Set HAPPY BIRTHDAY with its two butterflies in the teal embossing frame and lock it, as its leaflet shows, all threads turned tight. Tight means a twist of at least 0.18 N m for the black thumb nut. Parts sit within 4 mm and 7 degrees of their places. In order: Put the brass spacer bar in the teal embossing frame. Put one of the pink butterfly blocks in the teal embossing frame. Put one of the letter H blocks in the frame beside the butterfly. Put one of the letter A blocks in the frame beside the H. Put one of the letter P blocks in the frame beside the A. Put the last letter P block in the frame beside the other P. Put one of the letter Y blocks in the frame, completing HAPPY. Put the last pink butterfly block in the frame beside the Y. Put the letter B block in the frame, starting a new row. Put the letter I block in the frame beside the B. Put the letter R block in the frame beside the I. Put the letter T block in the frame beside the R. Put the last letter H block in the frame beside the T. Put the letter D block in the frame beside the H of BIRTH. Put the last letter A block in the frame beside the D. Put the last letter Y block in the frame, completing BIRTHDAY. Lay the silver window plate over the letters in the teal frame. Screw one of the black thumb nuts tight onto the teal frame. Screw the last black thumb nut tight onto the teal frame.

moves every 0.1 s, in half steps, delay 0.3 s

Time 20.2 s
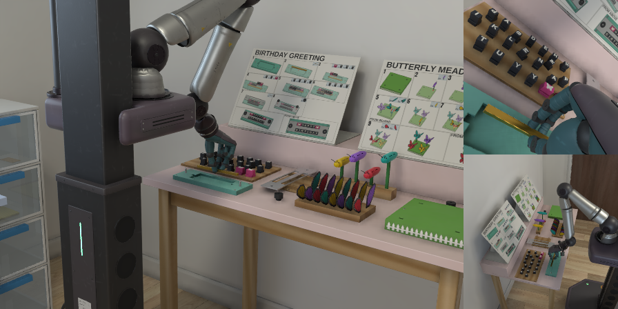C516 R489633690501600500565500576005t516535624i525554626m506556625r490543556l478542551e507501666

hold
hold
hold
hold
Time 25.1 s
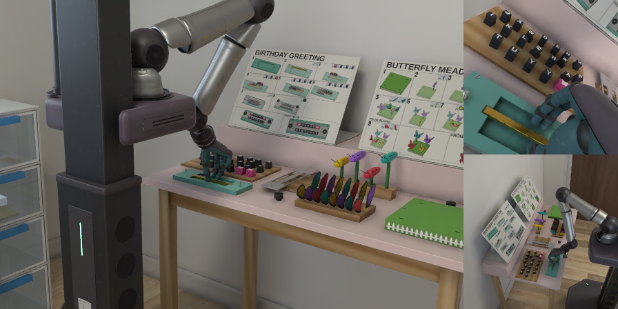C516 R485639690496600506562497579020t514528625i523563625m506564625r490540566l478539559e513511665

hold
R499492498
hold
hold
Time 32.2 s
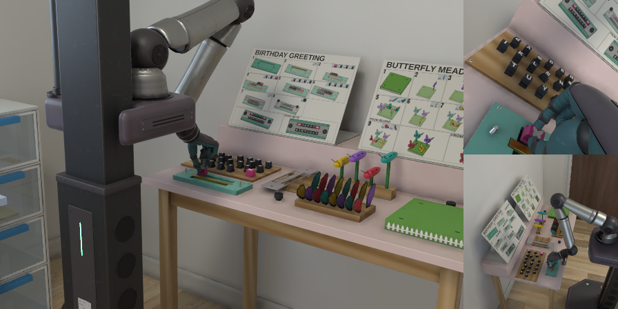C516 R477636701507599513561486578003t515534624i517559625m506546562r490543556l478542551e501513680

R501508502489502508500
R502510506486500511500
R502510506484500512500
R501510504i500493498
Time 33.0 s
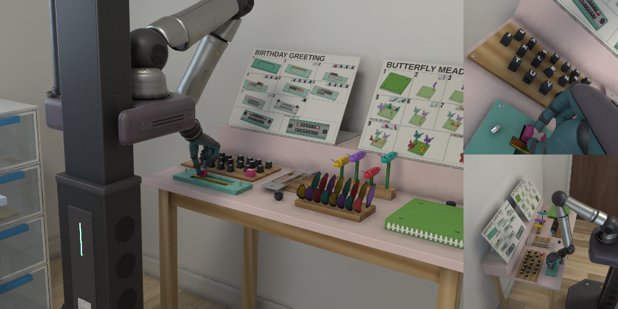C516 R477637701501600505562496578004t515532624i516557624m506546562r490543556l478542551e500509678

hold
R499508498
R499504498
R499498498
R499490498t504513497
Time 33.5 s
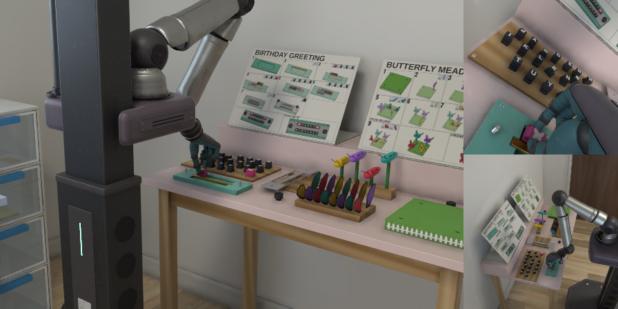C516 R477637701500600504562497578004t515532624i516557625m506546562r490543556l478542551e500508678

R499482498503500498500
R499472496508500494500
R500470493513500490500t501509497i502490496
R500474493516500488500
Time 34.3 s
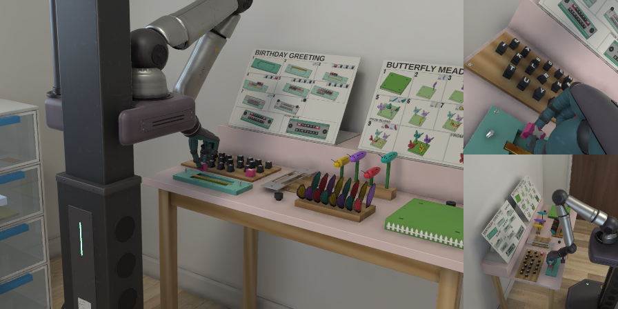C516 R477632701505599511562488578002t518535624i516559625m506546562r490543556l478542551e499506677

hold
R500504497498490501500
R499510498494482502500
R502514499492474503500
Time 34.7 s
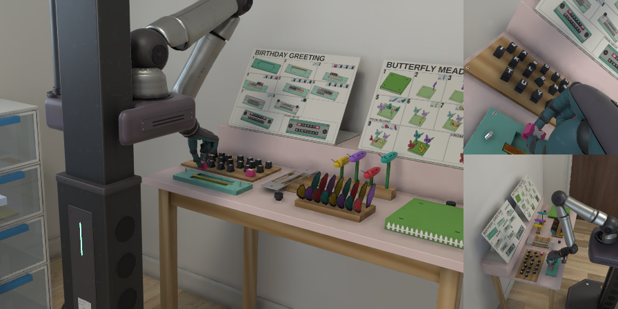C516 R477631701507599513562485577002t517535624i516559625m506546562r490543556l478542551e499508678

R502514499492474503500e512492486
R500516497494480502500e513502490
R499516498
R499516498
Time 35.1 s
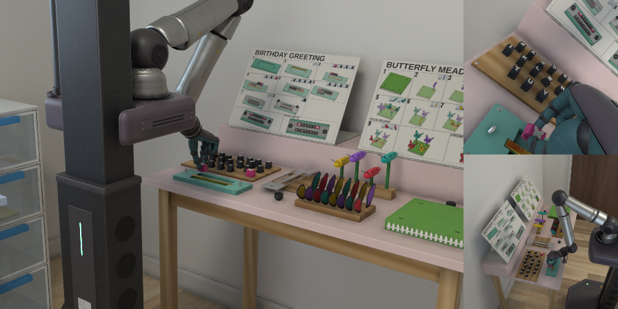C516 R477633701505599511554488583002t516535624i516559625m506546562r490543556l478542551e500507678

R500512497
R498508494
hold
R498504497495500504500
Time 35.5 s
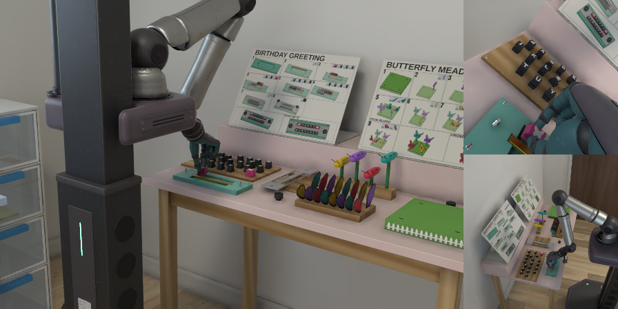C516 R477636701503600509548491587002t516535624i516559625m506546562r490543556l478542551e501508677

R500506503490500507500
R502508506486500511500
R502508506484500512500
hold
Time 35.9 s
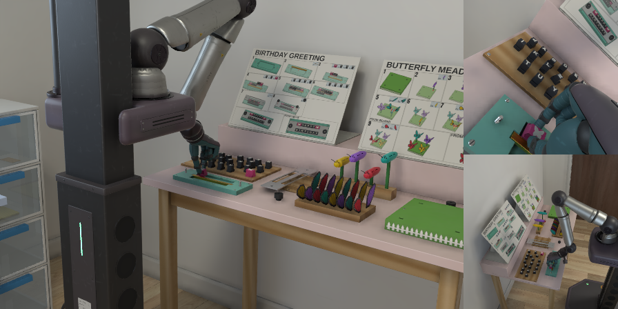C516 R476637700503600508548491587002t516535624i516559625m506546562r490543556l478542551e502509677

R501506502
R501504502497500502500
hold
hold
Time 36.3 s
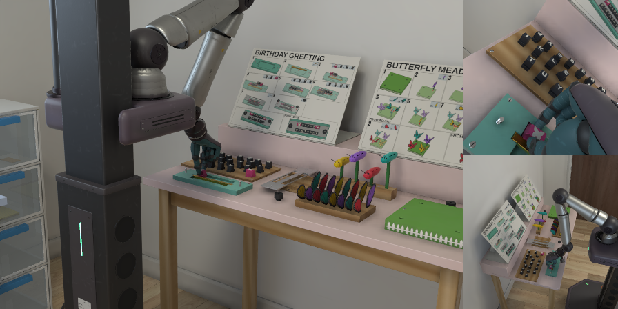C516 R476638701497600500548501588003t516533624i516558624m506546562r490543556l478542551e501505676

hold
R499500498t500505499i501496499
Rt500501500i500499500
R498498497t500498500i500502500
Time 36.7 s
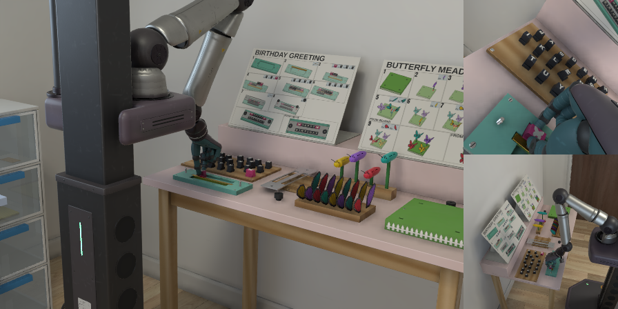C516 R476638701496600499548503587003t517534624i516558625m506546562r490543556l478542551e500505676

R498496497t500496500i500504500
R498492497i500503500
R499484498m500500501
R499472498t499498500i499502500m500500502r500499502l500500503
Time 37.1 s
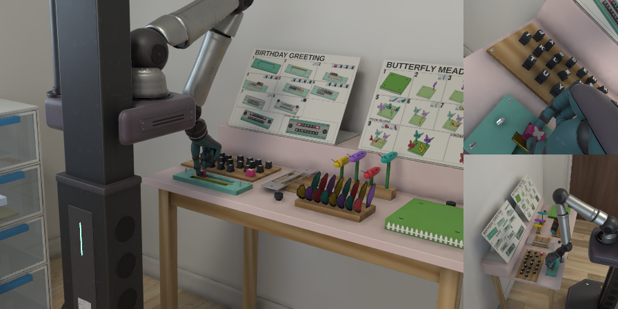C516 R476638701496600499548503587006t517532624i516560625m506546562r490543556l478542551e500505676

R502464499t499500500i499501500m500499504r500498506l501498505
R516462505i499501500m500499506r500499504l501497506
R539466516502500499500m500497506r500498506
R574478532m500499506r500499505l500500502
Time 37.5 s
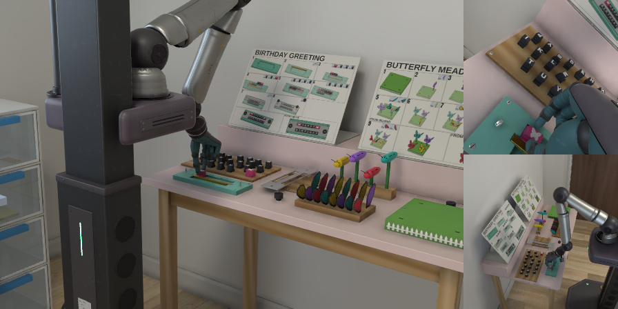C516 R476636701496600499548503587010t516529624i516563625m506545564r490543557l478542553e499502675

R605488547m500500505r500499503l500500502
R625494557500500497500r500500502
R631494559
R633496561502500496500m500500501
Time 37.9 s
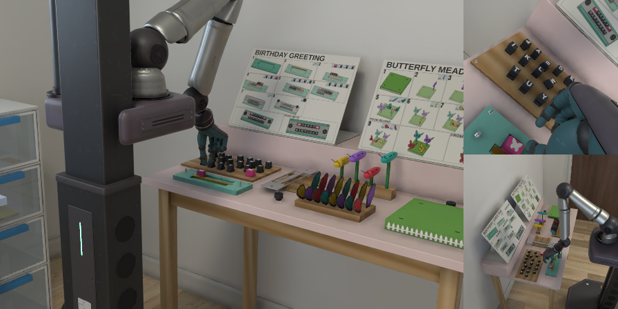C516 R483631705497600499548502588009t516529624i515564625m506543571r490540565l478540558e499495671

R634496560
R633496561502500496500
R630496558
R607496547
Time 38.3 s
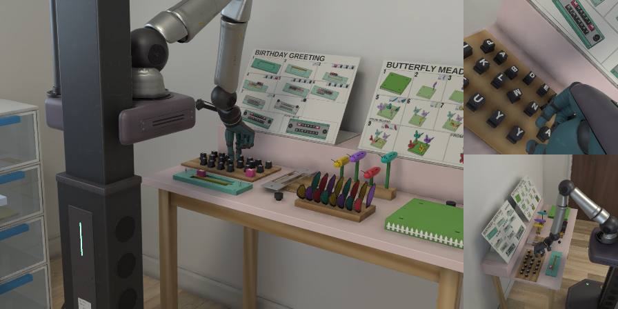C516 R505630715498600500548501588009t516529624i515564625m506543574r490540566l478539559e503494665

R579498533
R544496519
hold
hold
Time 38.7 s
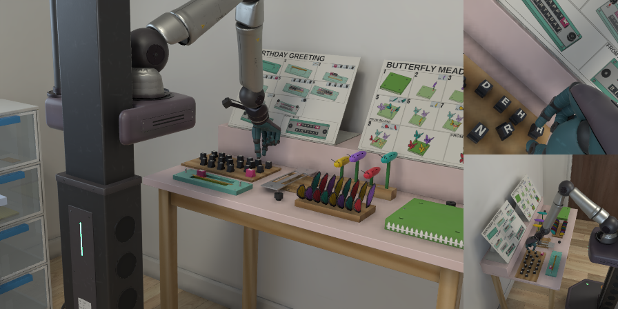C516 R525630724499600500548501588009t516529624i515564625m506543574r490540566l478539559e507498663

R500498500502500499500
hold
hold
R499514498
R500530497502500499500
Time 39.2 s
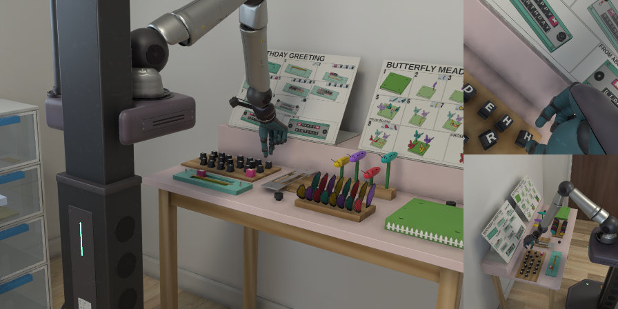C516 R529630726500600500548500588009t516529624i515564625m506543574r490540566l478539559e509499662

R500538497
R500534497t499504500i500497500
R500524500
R500518500t499504500i500496500
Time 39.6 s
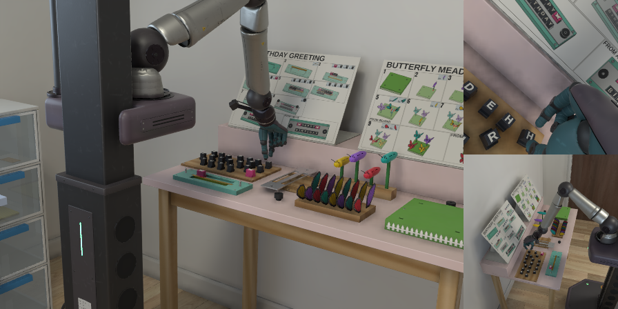C516 R530633726500600501548499588009t516529624i515564625m506543574r490540566l478539559e510501663

R500510500500500497500t500504500i500496500
Rt500504500i500496500e504508499
Rt500501499i500499499
Rt501505498i501495498m500500499r500500499l501500499
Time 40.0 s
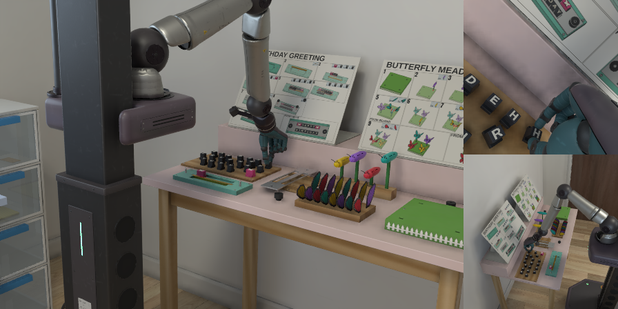C516 R530637726500600501548499588004t515533624i515561625m506543574r490540566l478539559e512505663

Rt502509497i502491497m500500497r500500497l501500497
Rt501510497i501490497
R499494498t501510497i501491497m500500497r500500497l501500497
R499488498m500500497r500500497
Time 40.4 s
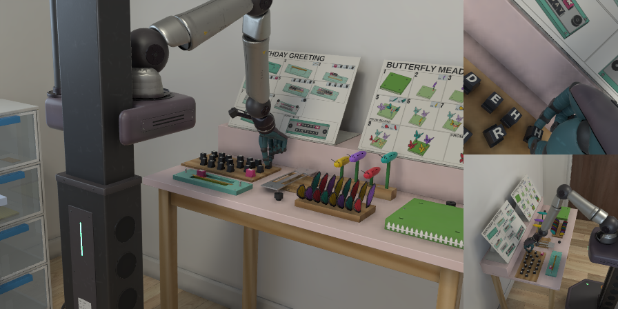C516 R530638726501600501548499588002t515534624i516560625m506543574r490540566l478539559e512506663

R499476498m500500497l501501498
R499466498m500500497r500500497l500500498
R491460492
R475462484502502499500t501510497m500500497r500501497l500500498
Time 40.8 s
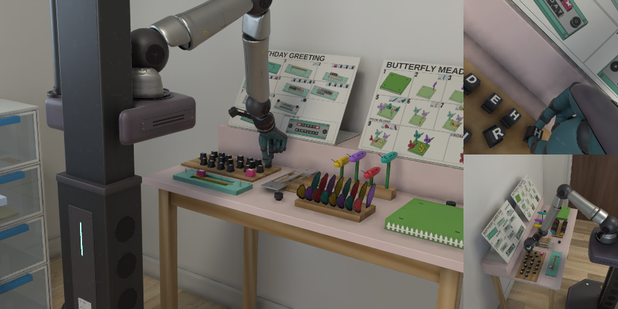C516 R530637726501600501548498588001t515535624i516559625m507543569r490540561l479539555e512506663

R445472466503504498500
R412486449505508496500m500500497l500501499
R387496432508510497500m500501498r500501499l500501499
R374504424509512496500
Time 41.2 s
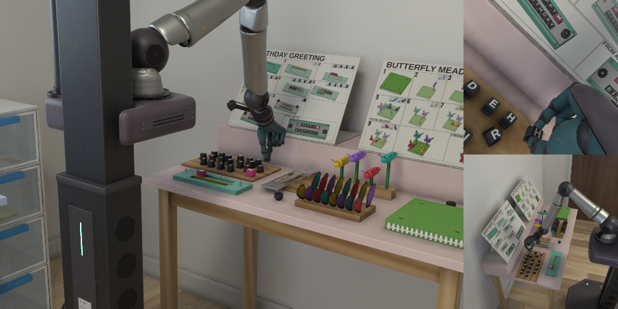C516 R528631725501600501549498587001t515535624i516559625m507544567r490540559l479540553e510500662

R371504421509512496500
R371504421508512494500m500501499r499501499l500501499
R375504423508512494500
R381504427508510494500e490548547
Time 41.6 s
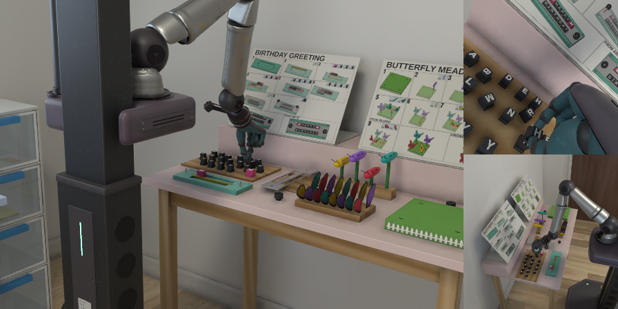C516 R509630715504600506554493584002t515535624i516559625m507545564r490542557l478541551e506496663

R398504436508510497500
R420504450
R449502468503504498500
R472502483502502499500
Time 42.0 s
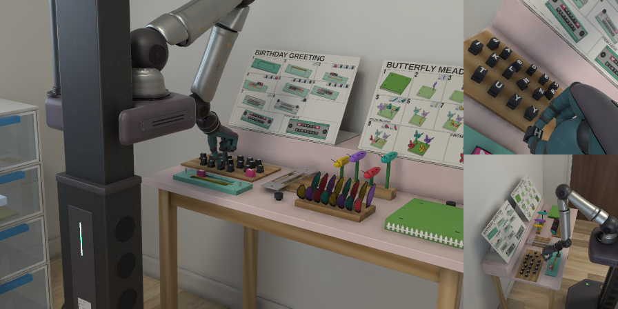C516 R489631703508599510559487580002t515535624i516559625m507545563r490542556l478542551e504500670

hold
hold
hold
R500510497
